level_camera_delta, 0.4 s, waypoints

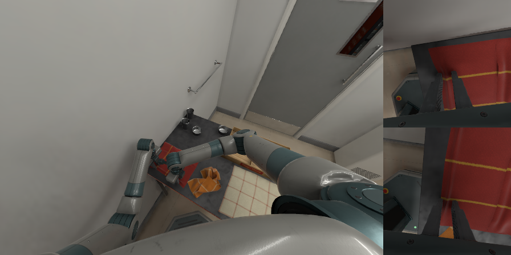R -81 821 258, 0 100 -1, 49 1 87, 20. L -234 821 345, 0 100 0, 49 0 87, 20. Base. Head -12 50. Camera 1635, 0 77 64, 100 0 0

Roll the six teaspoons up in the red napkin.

R500501500500500500492 L500501500500500500492 B500500500
